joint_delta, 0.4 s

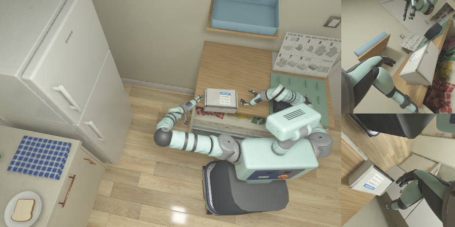R joints 69 25 -35 126 104 -114 -35, 390 42 1132, 78 34 -53, -61 57 -54, 54, tips 12 6 105, 18 72 106, 3 73 105. L joints 84 107 -117 117 26 36 31, 409 325 999, 36 -42 -83, -53 64 -55, 81, tips 13 24 95, 18 -100 98, 3 -100 99. Torso joints 279. Base. Camera -258 494 2250, 44 0 -90, -3 -100 -1

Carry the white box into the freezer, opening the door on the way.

R482427586481409576449501t500499500i500500500m500500500 L360471467538740728069500t500495503i500504502m500503502 B500500500
